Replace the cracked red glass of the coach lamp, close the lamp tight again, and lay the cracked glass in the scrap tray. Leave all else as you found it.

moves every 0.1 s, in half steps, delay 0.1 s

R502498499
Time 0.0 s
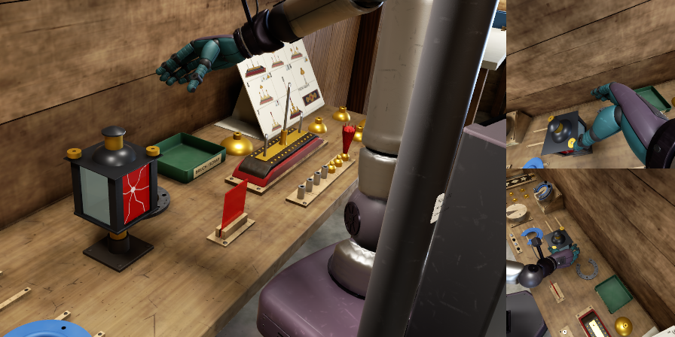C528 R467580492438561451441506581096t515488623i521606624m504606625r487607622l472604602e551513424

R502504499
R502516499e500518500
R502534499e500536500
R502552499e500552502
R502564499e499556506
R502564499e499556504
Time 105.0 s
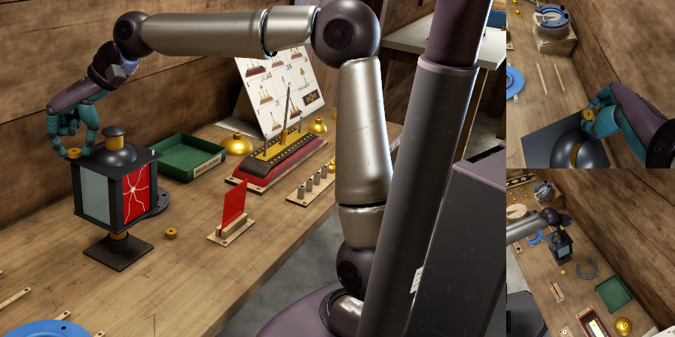C528 R425607463500600500401500484011t516528624i516564626m507544570r491539564l479540556e534541440

Rt498511498
Rt497510498i502489497
Rt497511498i504489497
Rt497512498i505489497
Rt496513498i505488497
Rt496514497i504488496
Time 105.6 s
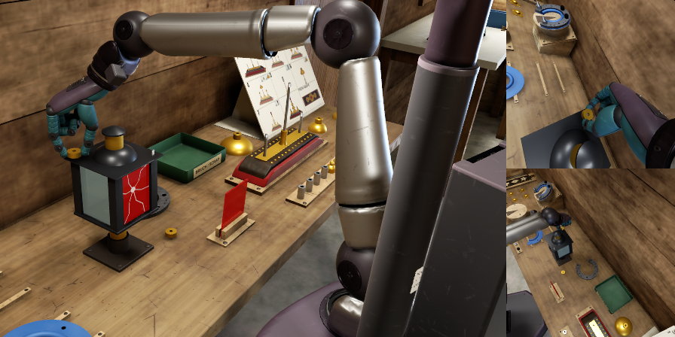C528 R425607463500600500401500485009t512529625i520562626m507544570r491539564l479540556e534541440

Rt497514497i503487496
Rt499514498i501487497
Rt501514498i499487497
Rt496502500i503499500
Rt495499500i505501500
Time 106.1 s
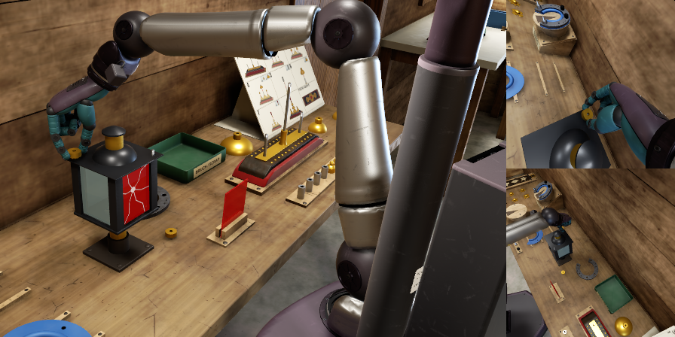C528 R425607463500600500401500485002t502534625i528558626m507544570r491539564l479540556e534541440

Rt496498500i503503500
Rt502494500i498506500
Rt510492500i491508500
Rt515492500i486507500
Rt513496500i487503500
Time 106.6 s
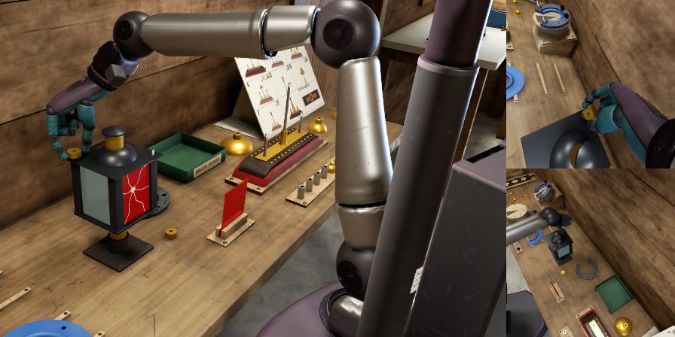C528 R425607463500600500401500484014t509526625i522566626m507544570r491539564l479540556e534541440

Rt508502499i493497499
Rt503509498i498491498
Rt501513498i501487498
Rt498511498
Ri502489497
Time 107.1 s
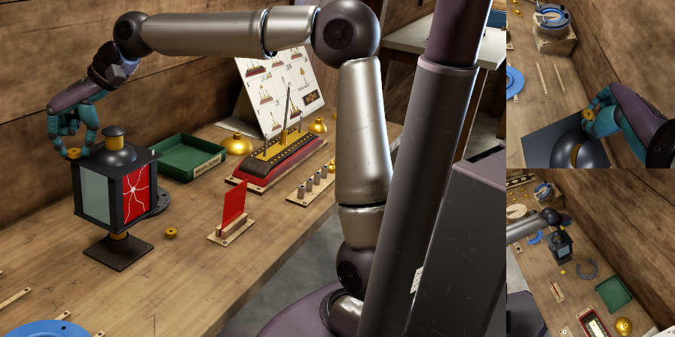C528 R425607463500600500401500484010t516529624i515563626m507544570r491539564l479540556e534541440

Rt497511498i503489497
Ri504489496
Rt496513498i505489497
Rt496514497i505488496
Rt496514498i504487497
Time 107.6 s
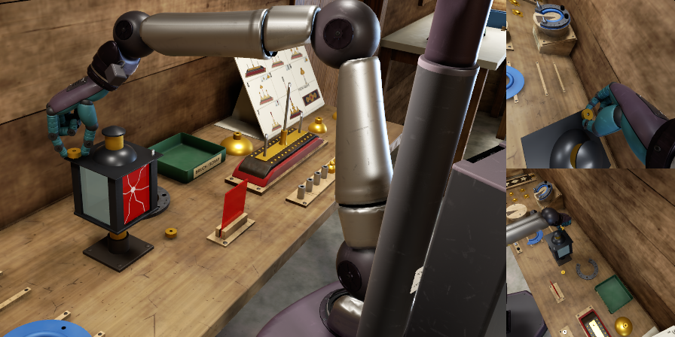C528 R425607463500600500401500485008t510530625i522562626m507544570r491539564l479540556e534541440

Rt498514498i502486497
Rt500514498
Rt497503499i503497499
Rt495500499i504500499
Rt495498500i504502500
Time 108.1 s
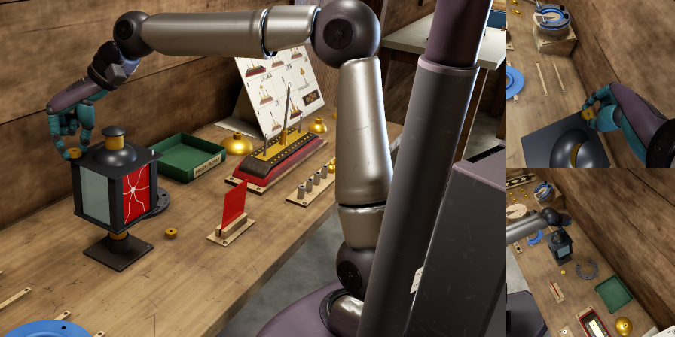C528 R425607463500600500401500485002t502534625i529558626m507544570r491539564l479540556e534541440

Rt499496500i500504500
Rt507493500i494507500
Rt514492500i488508500
Rt515494500i486506500
Rt510499500i490500500
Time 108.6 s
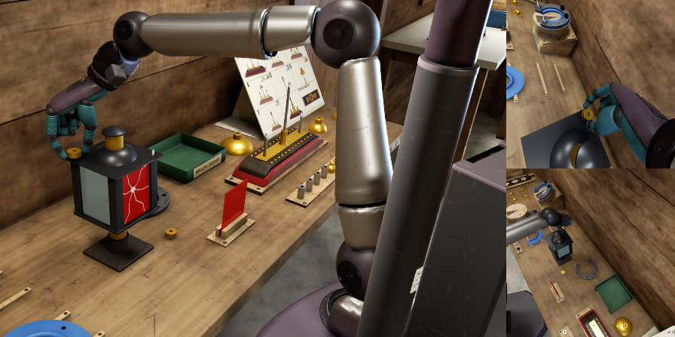C528 R425607463500600500401500484014t509526625i522566626m507544570r491539564l479540556e534541440

Rt505506499i496493499
Rt502512498i501488498
Rt501512498i502488498
Rt498511498
Rt497510498i502489497
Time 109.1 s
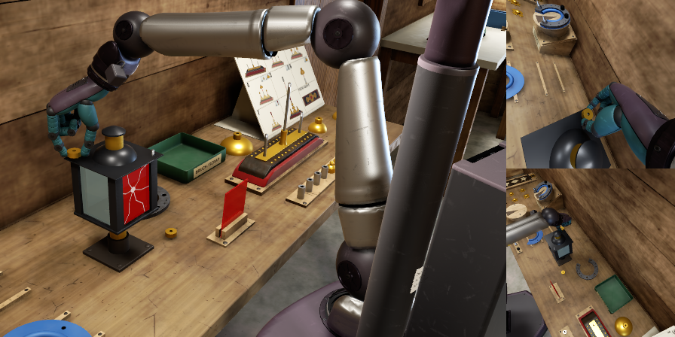C528 R425607463500600500401500484009t515529625i516563626m507544570r491539564l479540556e534541440

Rt496511497i503489496
Rt496512497i504488496
Rt496513498i505488497
Rt497514498i505487497
Rt497515498i503487497
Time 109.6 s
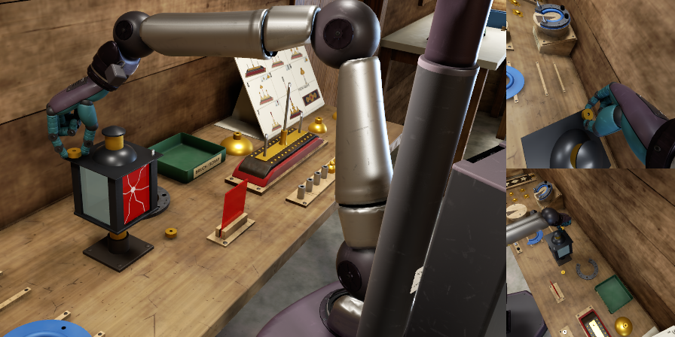C528 R425607463500600500401500485006t507531625i525560626m507544570r491539564l479540556e534541440

Ri501487497
Rt502514498i499487497
Rt496501500i503499500
Rt495498500i504502500
Rt497497500i502504500
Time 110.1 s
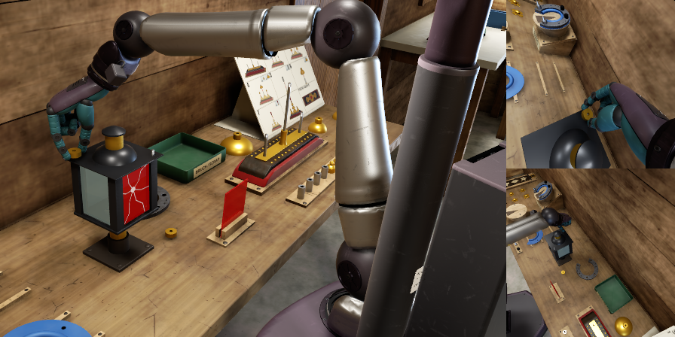C528 R425607463500600500401500485002t500534625i530558626m507544570r491539564l479540556e534541440

Rt504494500i497506500
Rt511492500i490508500
Rt515493500i485507500
Rt512497499i488503499
Rt507503499i494496499
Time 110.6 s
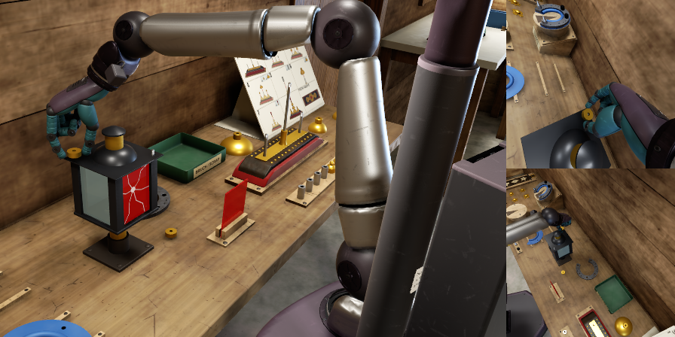C528 R425607463500600500401500484015t514526625i516567626m507544570r491539564l479540556e534541440

Rt503509498i500490498
Rt501512498i502487498
Rt498511498
Ri502489497
Rt497511498i503489497
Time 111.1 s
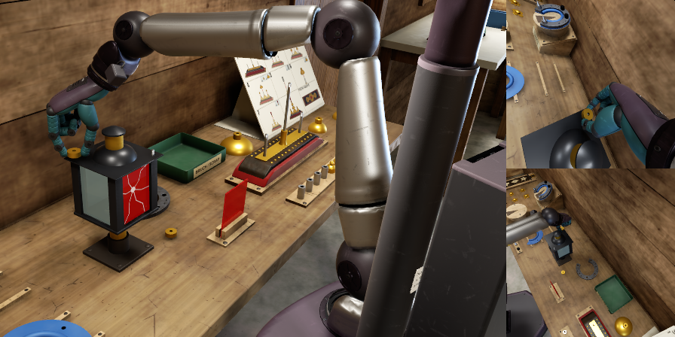C528 R425607463500600500401500484010t515529624i516563626m507544570r491539564l479540556e534541440

Rt497512498i504489497
Rt496513498i505488497
Rt496514498
Rt497514497i503487496
Rt499514498i501487497
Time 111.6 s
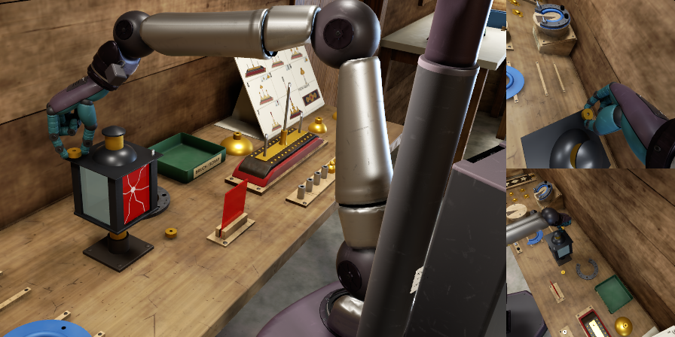C528 R425607463500600500401500485006t507531625i524561626m507544570r491539564l479540556e534541440

Rt501514498i500487497
Rt496503500i503498500
Rt495499500i505501500
hold
Rt501495500i499505500
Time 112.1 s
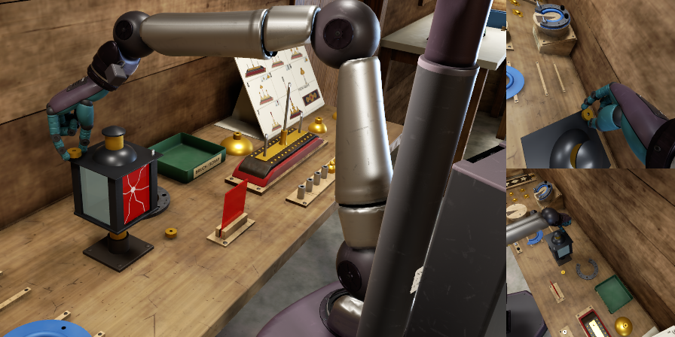C528 R425607463500600500401500485003t499533625i531559626m507544570r491539564l479540556e534541440

Rt508493500i492507500
Rt514492500i486508500
Rt514494499i486505499
Rt509500499i492499499
Rt504507499i498492499
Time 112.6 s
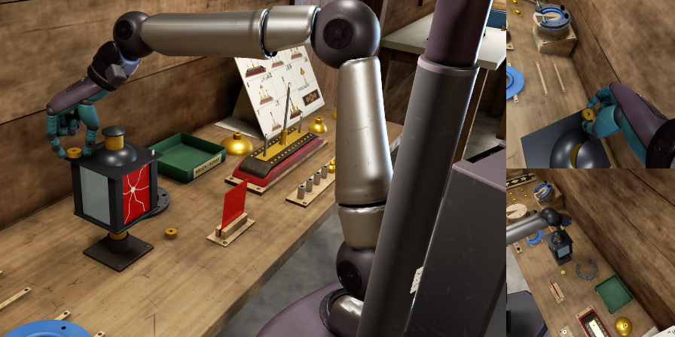C528 R425607463500600500401500484014t516526624i515566626m507544570r491539564l479540556e534541440

Rt501512498i501487498
Rt499512498i502488498
Rt498510498
Rt498511498i503489497
Rt497511498i504489497
Rt496512497i504488496
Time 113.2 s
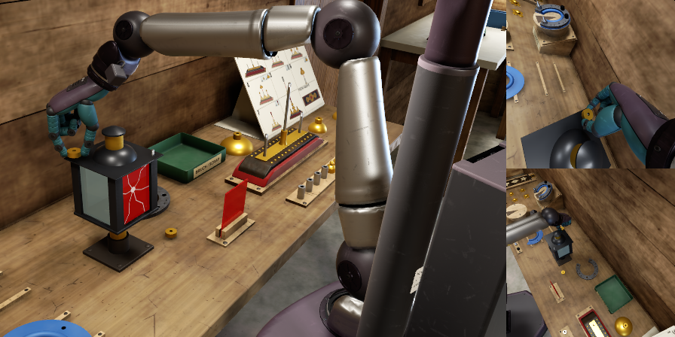C528 R425607463500600500401500485009t514529625i517563626m507544570r491539564l479540556e534541440

Rt496513497i504488496
Rt496514498i503487497
Rt498515498i503487497
Rt500515498i501487497
Rt496504500i503497500
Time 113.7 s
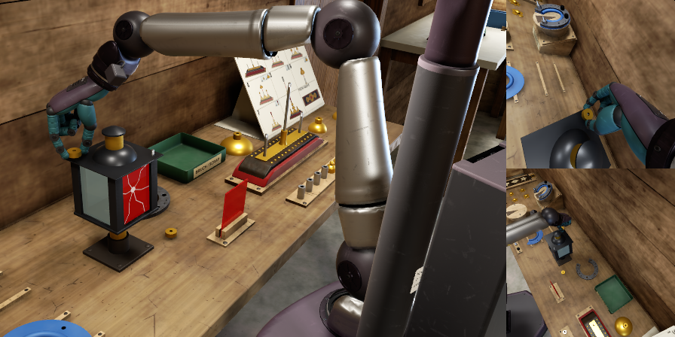C528 R425607463500600500401500485003t504533625i527558626m507544570r491539564l479540556e534541440

Rt496500500i503500500
Rt496498500i504502500
Rt499496499i501503499
Rt505493500i496507500
Rt512492500i489508500
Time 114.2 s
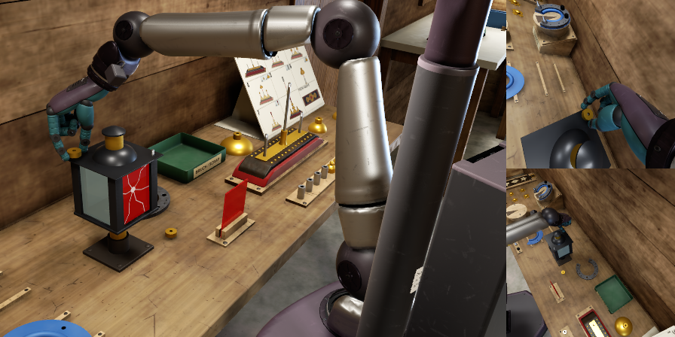C528 R425607463500600500401500484007t501531624i529561626m507544570r491539564l479540556e534541440

Rt515493500i485506500
Rt511498499i489501499
Rt506505499i495495499
Rt502511498i500489498
Rt501513498i502487498
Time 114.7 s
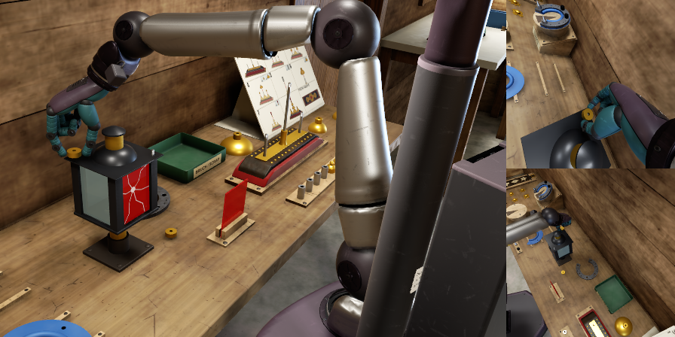C528 R425607463500600500401500484011t516528624i515564626m507544570r491539564l479540556e534541440

Rt498511498
hold
Rt497511498i503489497
Rt496512498i504489497
Rt495513498i505488497
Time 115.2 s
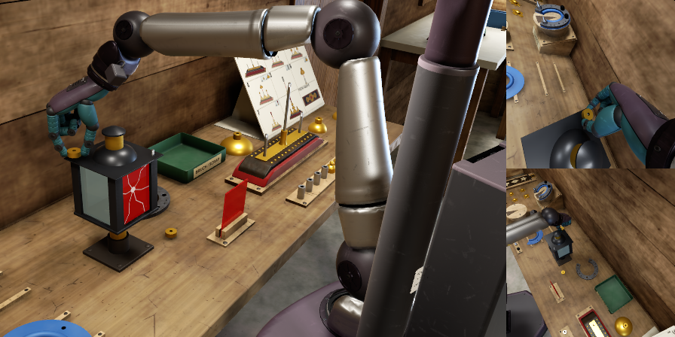C528 R425607463500600500401500485009t514529625i517563626m507544570r491539564l479540556e534541440

Rt496514497i505487496
Rt497514498
Rt499514498i501487497
Rt501514498i499487497
Rt496502500i503498500
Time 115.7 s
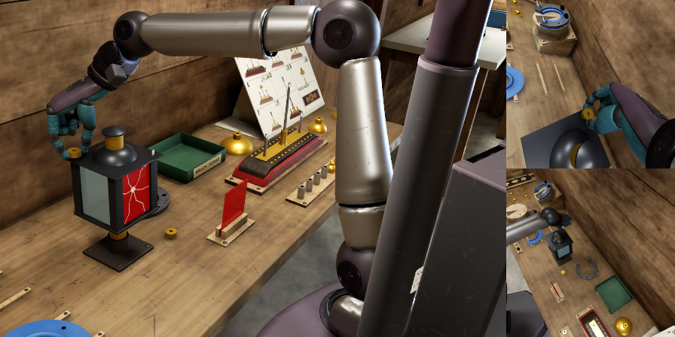C528 R425607463500600500401500485003t504534625i527559626m507544570r491539564l479540556e534541440

Rt495499500i504501500
Rt497497500i503503500
Rt502494500i498506500
Rt510492500i491508500
Rt515492500i486507500
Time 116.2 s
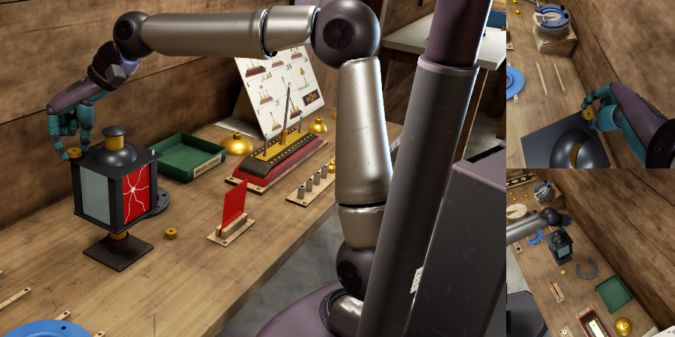C528 R425607463500600500401500484009t503529625i527563626m507544570r491539564l479540556e534541440

Rt514496499i488503499
Rt508502499i493497499
Rt503509498i498491498
Rt501512498i501488498
Rt498511498i502488498
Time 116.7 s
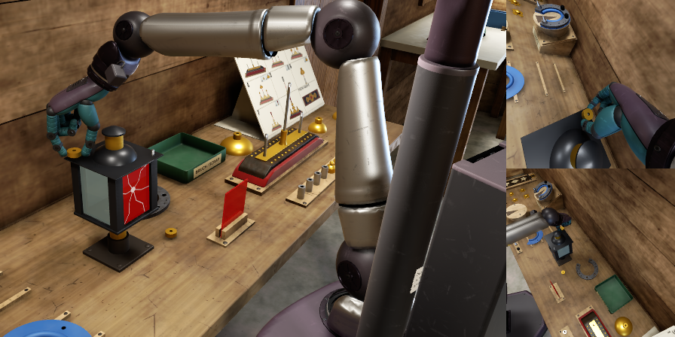C528 R425607463500600500401500484010t516528624i515563626m507544570r491539564l479540556e534541440

hold
Rt497511498i503489497
Rt497512498i504489497
Rt496513498i505488497
Rt496514498i505488497
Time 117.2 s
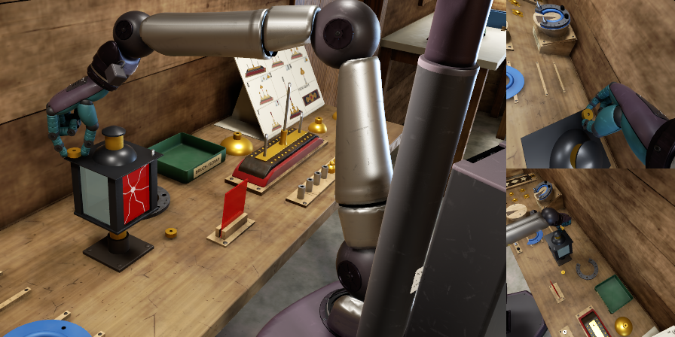C528 R425607463500600500401500485009t513529625i519562626m507544570r491539564l479540556e534541440

Rt497514497i504487496
Rt498515497i501487496
Rt500514498i499487497
Rt496503500i502497500
Rt495500500i504500500
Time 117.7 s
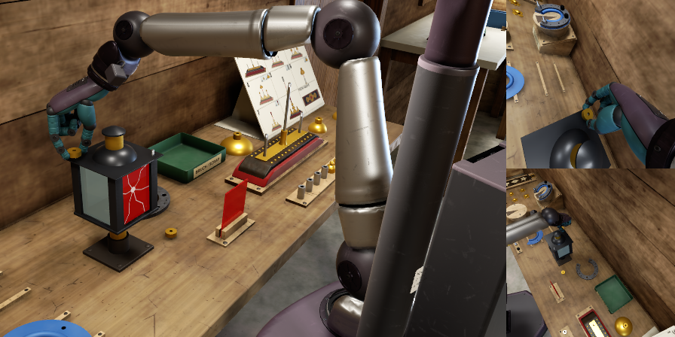C528 R425607463500600500401500485002t502534625i527558626m507544570r491539564l479540556e534541440

Rt496498500i505502500
Rt500496500i501504500
Rt507493500i494507500
Rt513492500i487507500
Rt515494500i486505500
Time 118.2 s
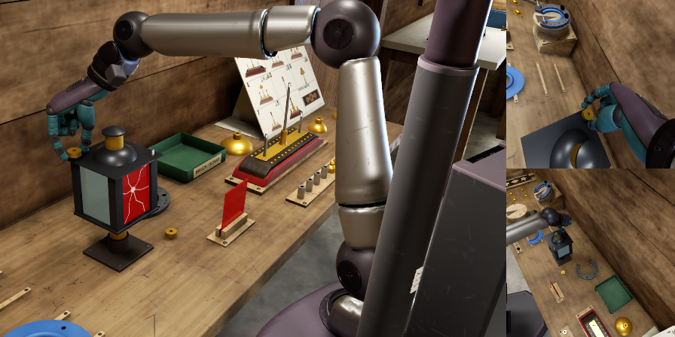C528 R425607463500600500401500484010t504529625i527564626m507544570r491539564l479540556e534541440

Rt511499499i491500499
Rt505506499i496494499
Rt501511498i500489498
Rt500512498i501488498
Rt498511498i502489497
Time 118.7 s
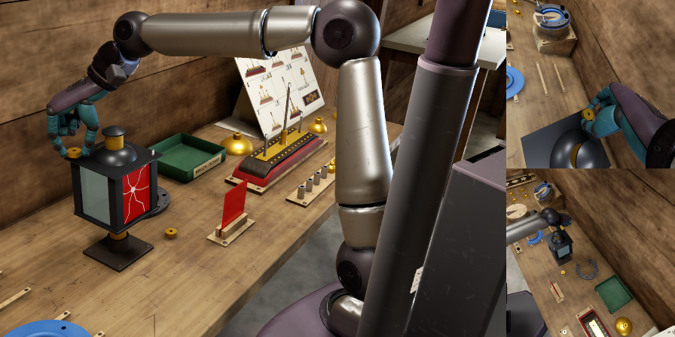C528 R425607463500600500401500484010t516529624i515563626m507544570r491539564l479540556e534541440

Rt498510498i503489497
Rt497511498i504489497
Rt496512498i505489497
Rt495513498i504488497
Rt496514497i504487496
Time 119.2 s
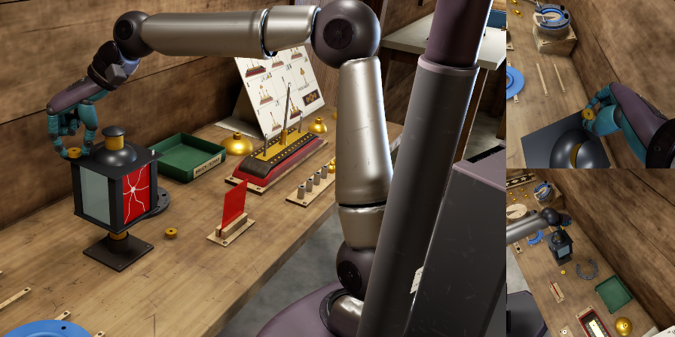C528 R425607463500600500401500485008t511530625i521562626m507544570r491539564l479540556e534541440

Rt497514498i502487497
Rt499514498i501487497
Rt501514498i499487497
Rt496501500i503499500
Rt495498500i504502500
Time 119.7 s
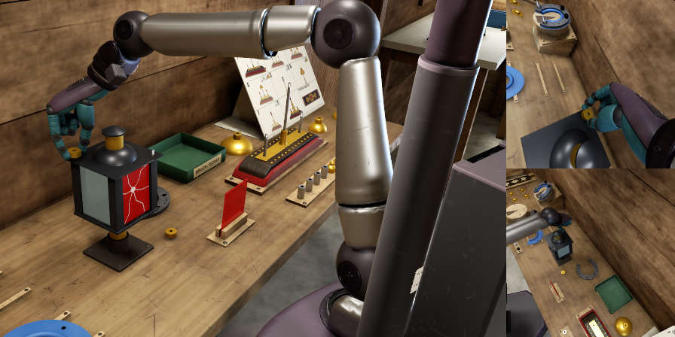C528 R425607463500600500401500485002t501534625i529558627m507544570r491539564l479540556e534541440

Rt498496500i503504500
Rt504494500i497506500
Rt511492500i490508500
Rt515493500i485506500
Rt512497499i488502499
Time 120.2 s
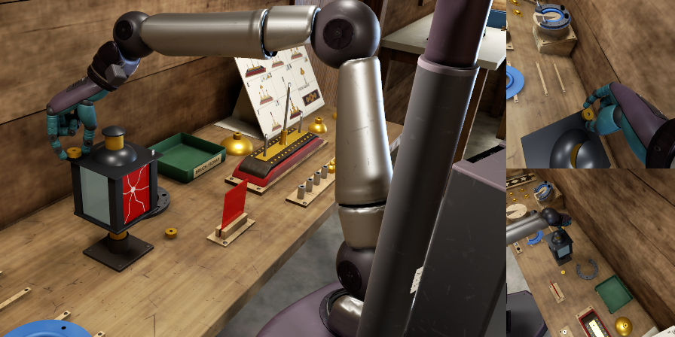C528 R425607463500600500401500484014t510526625i521566627m507544570r491539564l479540556e534541440

Rt507503499i494496499
Rt503510498i500490498
Rt501512498i502488498
Rt498511498i502489498
Ri502489497
Rt497511498i503489497
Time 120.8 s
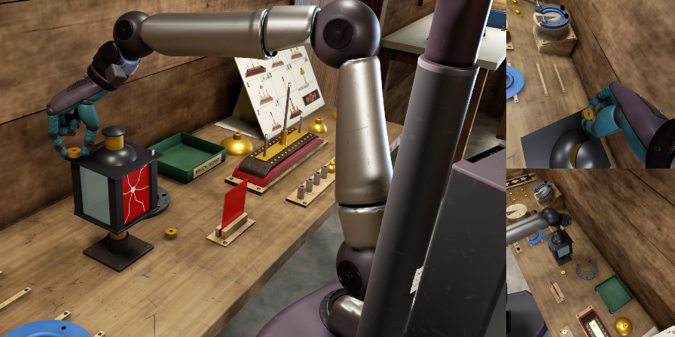C528 R425607463500600500401500484010t515529624i516563626m507544570r491539564l479540556e534541440

Rt497512498i504489497
Rt496513498i505488497
Rt496514497
Rt497514497i503487496
Rt499514498i501487497
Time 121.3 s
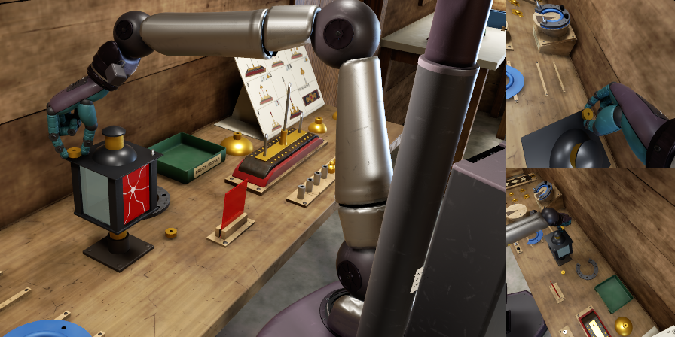C528 R425607463500600500401500485007t508531625i523561626m507544570r491539564l479540556e534541440

Rt500514498i500487496
Rt496503500i503498500
Rt495499500i504501500
Rt496498500i504502500
Rt501495500i500505500
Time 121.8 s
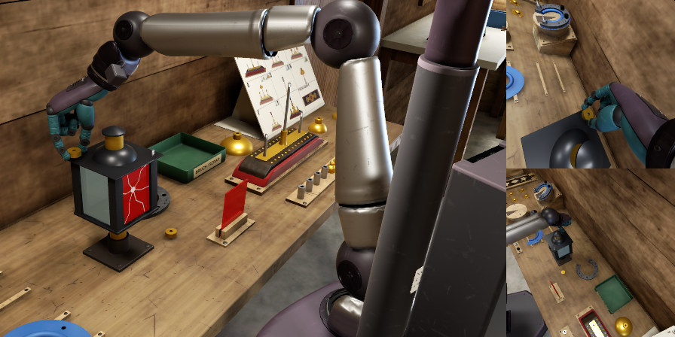C528 R425607463500600500401500485003t500533625i530559626m507544570r491539564l479540556e534541440

Rt508493500i492507500
Rt514492500i486507500
Rt514494500i486505500
Rt510500499i492499499
Rt505507499i498492499
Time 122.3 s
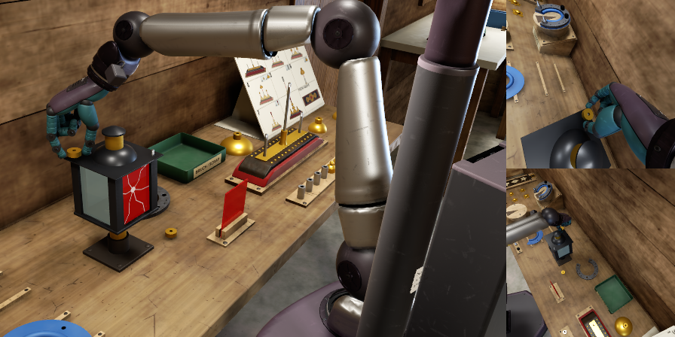C528 R425607463500600500401500484016t514525625i516567626m507544570r491539564l479540556e534541440

Rt501512498i501487498
Rt498512498i502488498
Ri502489497
Rt497511498
Rt497511497i504489496
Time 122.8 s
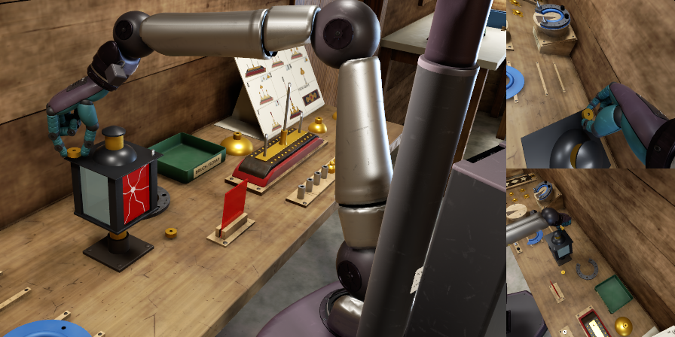C528 R425607462500600500401500485009t515529625i516563626m507544570r491539564l479540556e534541440

Rt496512497
Rt496513498i505488497
Rt496514498i504487497
Rt497515498i503487497
Ri500487497
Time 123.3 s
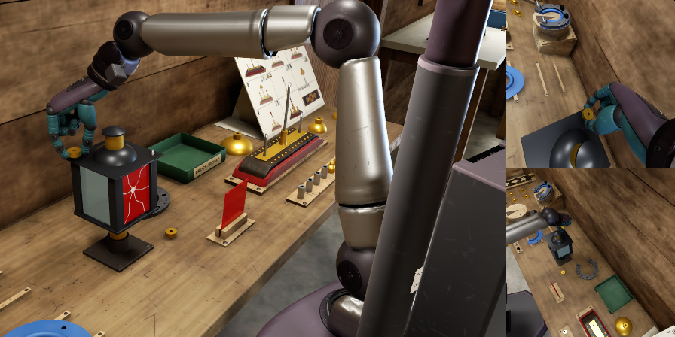C528 R425607463500600500401500485005t506532625i526560626m507544570r491539564l479540556e534541440

Rt496504500i502497500
Rt496500500i504500500
Rt496499500i505501500
Rt499497499i502503499
Rt505493500i495506500
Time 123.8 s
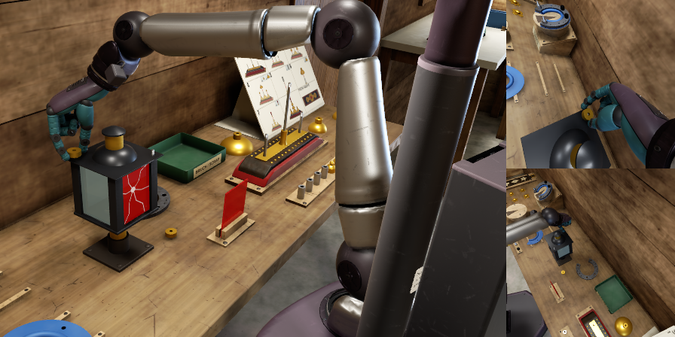C528 R425607463500600500401500485005t500532625i531560626m507544570r491539564l479540556e534541440

Rt512492500i488508500
Rt515493500i485506500
Rt511498499i489501499
Rt506505499i496495499
Rt502511498i500489498
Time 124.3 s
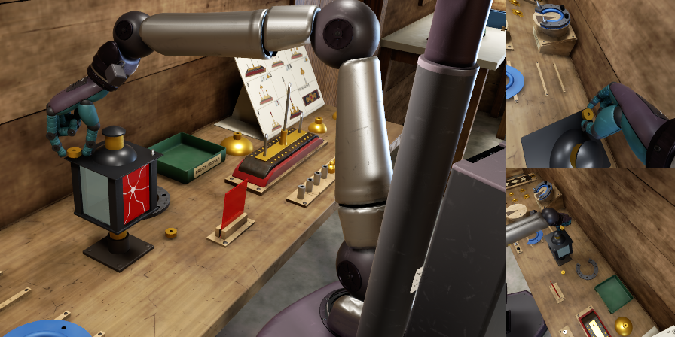C528 R425607463500600500401500484013t516527624i515565626m507544570r491539564l479540556e534541440

Rt501512498i502488498
Rt498510498i502489498
Rt497510498
Rt497511498i503489497
Rt496512498i504489497
Rt496513498i505488497
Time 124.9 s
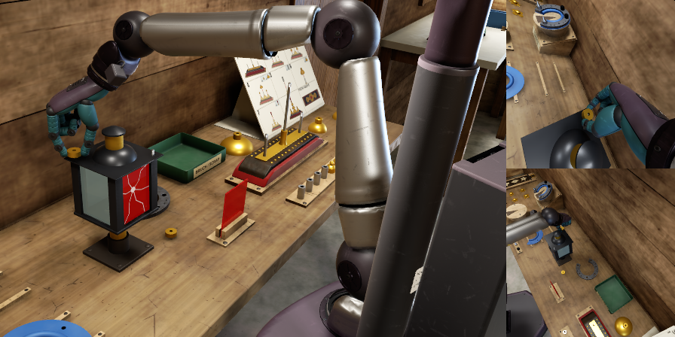C528 R425607462500600500401500485009t513529625i518562626m507544570r491539564l479540556e534541440

Rt496514498i504488497
Rt497514498i503487497
Rt499514498i501487497
Rt501514498i500487497
Rt496502499i503498499
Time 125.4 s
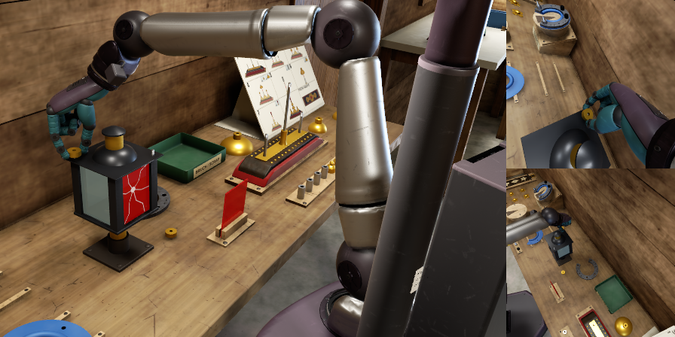C528 R425606463500600500401500485003t504533625i527558627m507544570r491539564l479540556e534541440

Rt495499499i504501499
Rt497497500i503503500
Rt502494500i498506500
Rt509492500i491508500
Rt515493500i486507500
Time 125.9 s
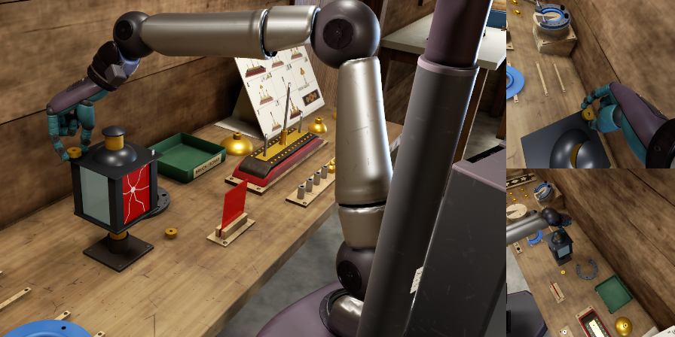C528 R425607463500600500401500484009t503529625i527563626m507544570r491539564l479540556e534541440

Rt514496500i488503500
Rt508502499i493498499
Rt503508499i498491499
Rt501512498i501488498
Rt498511498i501488498
